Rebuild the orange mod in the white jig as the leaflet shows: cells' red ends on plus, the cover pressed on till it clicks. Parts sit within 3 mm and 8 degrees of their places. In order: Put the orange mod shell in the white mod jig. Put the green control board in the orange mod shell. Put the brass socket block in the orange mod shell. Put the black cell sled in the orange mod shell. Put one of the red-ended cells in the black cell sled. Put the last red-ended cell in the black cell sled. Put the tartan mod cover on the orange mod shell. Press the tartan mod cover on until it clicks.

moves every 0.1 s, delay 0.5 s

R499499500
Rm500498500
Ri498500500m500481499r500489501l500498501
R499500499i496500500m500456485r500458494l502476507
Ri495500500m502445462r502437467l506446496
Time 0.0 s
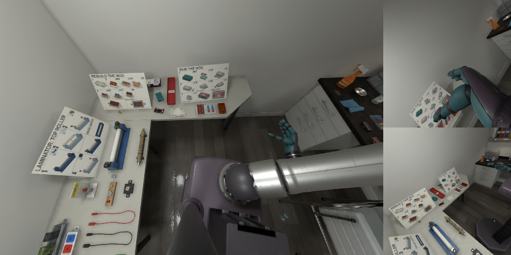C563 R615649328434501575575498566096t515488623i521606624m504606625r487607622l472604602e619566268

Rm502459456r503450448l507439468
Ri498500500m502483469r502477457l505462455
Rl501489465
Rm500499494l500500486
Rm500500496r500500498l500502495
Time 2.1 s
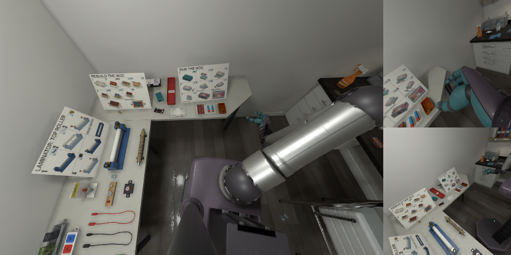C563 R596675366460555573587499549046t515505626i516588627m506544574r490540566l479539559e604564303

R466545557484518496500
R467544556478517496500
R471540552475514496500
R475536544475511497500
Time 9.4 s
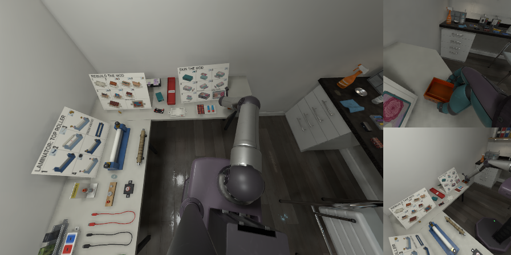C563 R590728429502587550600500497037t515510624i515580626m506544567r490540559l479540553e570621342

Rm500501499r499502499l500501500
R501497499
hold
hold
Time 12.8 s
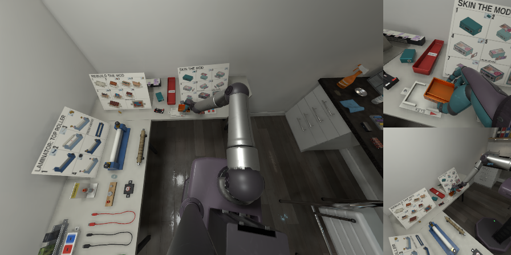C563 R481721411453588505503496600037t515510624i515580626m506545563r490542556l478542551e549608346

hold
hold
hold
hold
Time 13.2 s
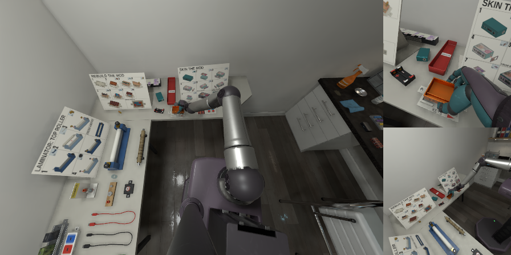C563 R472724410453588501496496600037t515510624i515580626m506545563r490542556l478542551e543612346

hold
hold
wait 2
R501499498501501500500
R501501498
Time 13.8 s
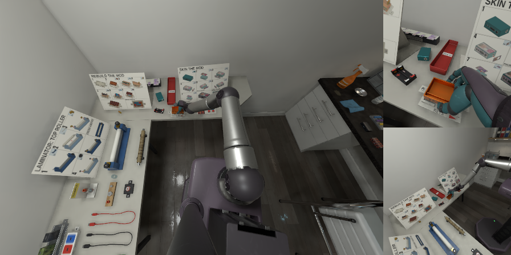C563 R472725410453588501495496600037t515510624i515580626m506545563r490542556l478542551e543613346

R501502498
R501504499t500515499r500501500
R501504500
R501504499
R500502498
R499501497
R498501496
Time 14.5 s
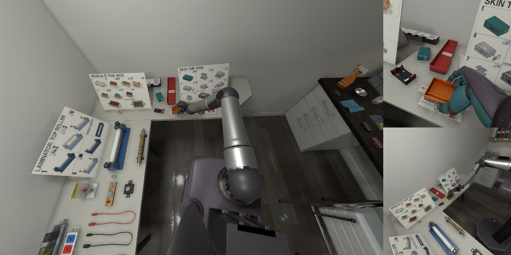C563 R472726409453588502496495600037t515511624i515580626m506545563r490543556l478542551e543613346

R498502496499500501500
R499503497498500502500
R501505498496500502500
R502504500496500502500
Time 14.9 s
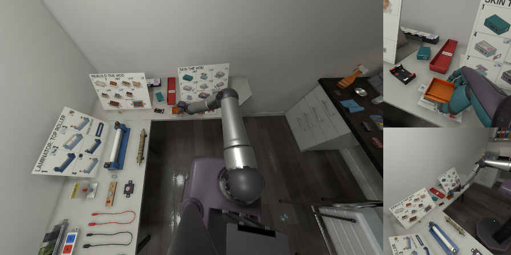C563 R472726410453588502496495600037t514511624i515581626m506545563r490543556l478542551e543614347

R502504500497500502500
R502504500
hold
R501501499
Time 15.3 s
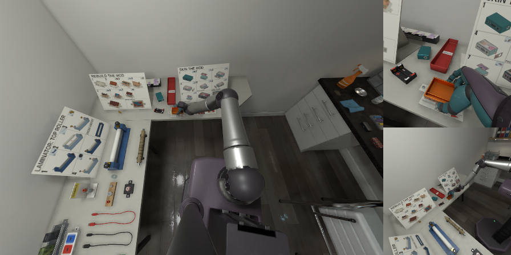C563 R471727409452588500496498600037t514511624i515581626m506545563r490543556l478542551e543616346

hold
hold
Rt501507500i501493500
Rt499500500i499500500
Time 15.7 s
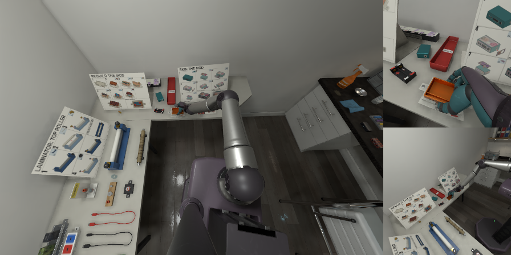C563 R472729409451587498496500600037t514511624i515581626m506545563r490543556l478542551e544618346

Rt500498500i500502500
Rt500496500i500504500
Rt500495500i500506500m500499503r500499502l500499501
Rm500499507r500500504l501497503
Rt500499500m500498507r500499504l500499503
Rt501500500m500499507l501499505
Rm500500505r500497504
Rr500498504l501499504
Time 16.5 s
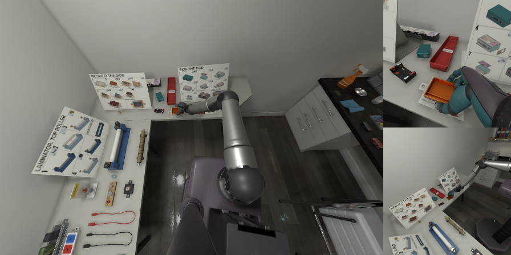C563 R472729409451587498496500600042t514508625i515584626m506545563r490543556l478542551e544618346

R501498499r500499504
Rm500500501
R501497499r500500502l500500501
R501496499
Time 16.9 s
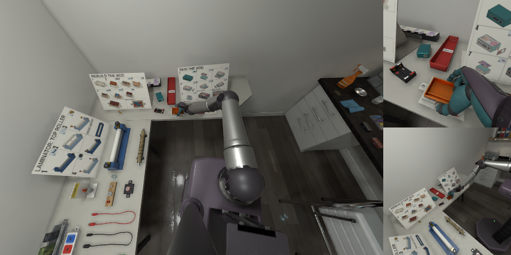C563 R471729409451587498496500600045t515505625i515588626m506543571r490542561l478540556e544618346

hold
R500496499
hold
R500497499
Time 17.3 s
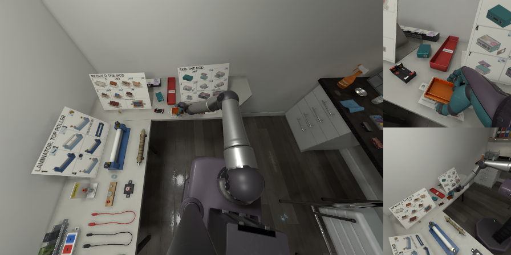C563 R472729409451587498496500600045t515505625i515588626m506543574r490540565l479539559e544618346

hold
hold
hold
hold
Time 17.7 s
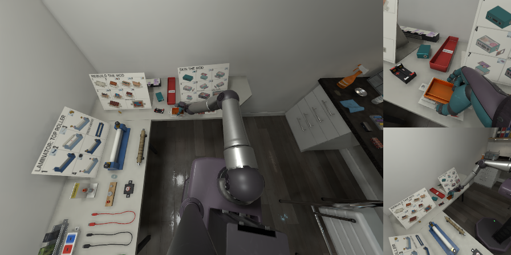C563 R472728409451587499496500600045t515505625i515588626m506543574r490540566l479539560e544617346

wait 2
R503488498500499498500
R506477496500498495500
R513465492500496489500
R521458487501494483500t500505500i500496500
R529452482502492477500t500511500i500490500
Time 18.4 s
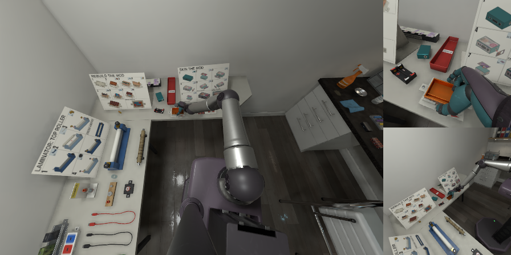C563 R471728409451587498496500600045t515505625i515588626m506543574r490540566l479539560e544617346

R536449479503491471500t500511500i500490500
R540448476504490468500t500510500i500490500
R541447474505490466500t500509500i500487500
R542447473507490466500t500509500i500487500
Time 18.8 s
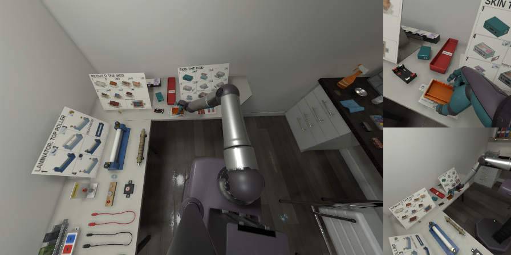C563 R475719407459591497492500600044t515506625i515588626m506543574r490540566l479539560e539602346

R541449471508491467500t500509500i500492500
R539452471508492469500t500501500i500495499
R535457472508493472500t500506499i501491498m500500499r500501499l500500499
R529463476507494476500t500501499i500497499m500501500r500501500l501500500
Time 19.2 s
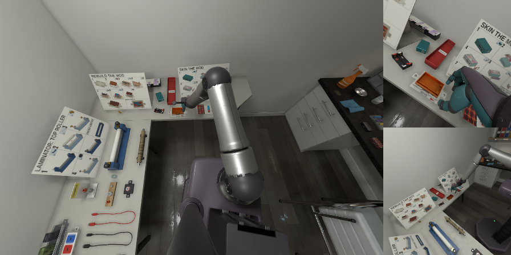C563 R489702399496600499480500598021t515521625i515571626m506543574r490540566l479539560e519576335

R523471480506495481500t501506499i501494499m500500499r500500499l500500499
R515481487504497487500t500501501i500504501m500500501r500500501l500500501
R508490493t500502500i500499500r500499500l501500500
Rt499499501i499504501r500500501l500500501
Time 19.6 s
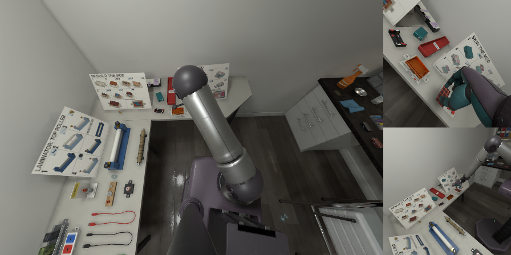C563 R501689392525597508472500596012t515526624i515563625m506543574r490540566l478539559e496564315

hold
Rt500499500
hold
B501501500
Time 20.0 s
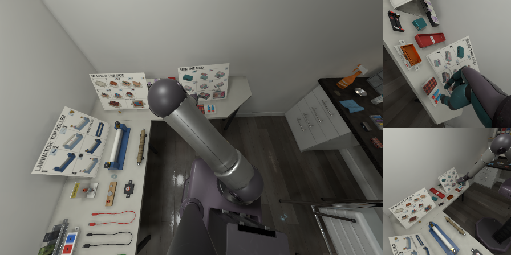C563 R508681387540590514468499595007t515530624i516562625m506543574r490540566l479539559e486563303

B506505500
R501499499 B512512500
B519519500
B526524500
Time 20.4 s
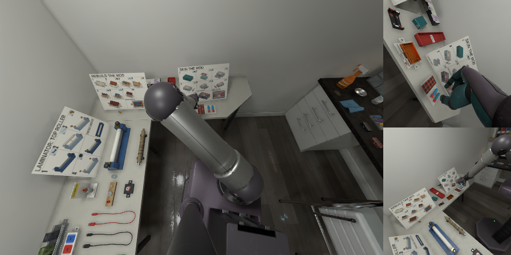C563 R508681387541590514468500595009t515529624i515564626m506543574r490540566l478539560e485564302

B532529501
B536534501
B540539501
B545542500
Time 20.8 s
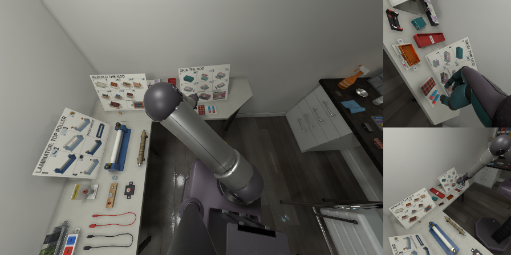C563 R507681387541590514468500595009t515529624i515564626m506543574r490540566l478539560e486564301

B548545501
B551548501
B552549501
B553550500
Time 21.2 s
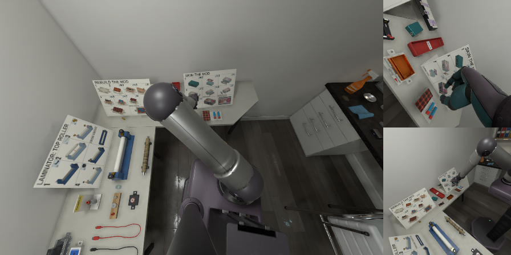C563 R507681387541590514468500595009t515529624i515564626m506543574r490540566l478539560e485564302

B552549501
B551549501
B549547501
B547544500
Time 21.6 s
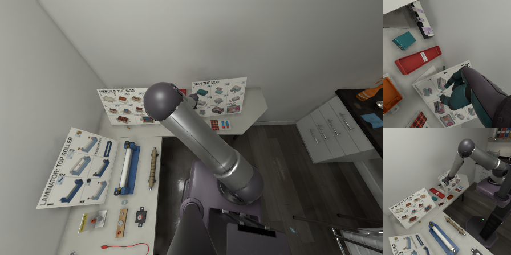C563 R508681387541590514468500595009t515529624i515564626m506543574r490540566l478539560e485564302

B544541500
B540537501
B534532501
B529527501
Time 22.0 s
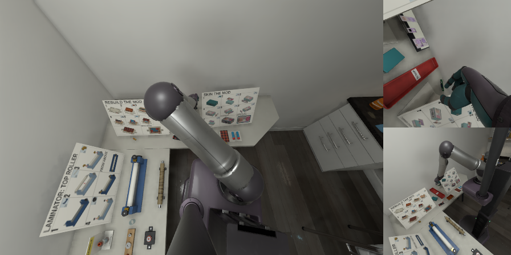C563 R508681387541590514468500595009t515529624i515564626m506543574r490540566l478539560e485564302

B523522500
B517516500
B510510500
hold
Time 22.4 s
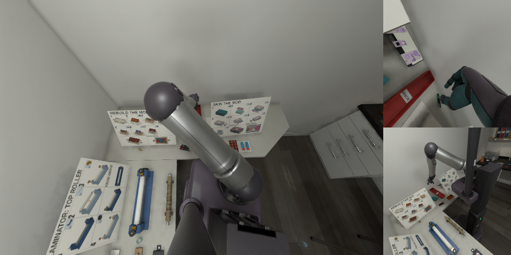C563 R508682386541590514468500595009t515529624i515564626m506543574r490540566l478539560e486563301

hold
hold
hold
hold
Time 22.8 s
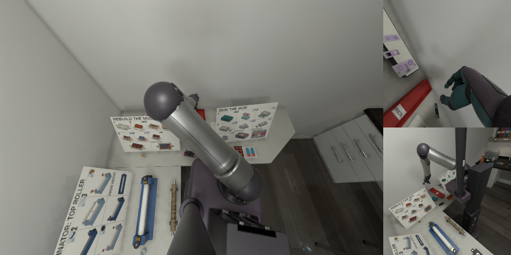C563 R508681386541590514468500595009t515529624i515564626m506543574r490540566l478539560e486563301

hold
hold
hold
hold
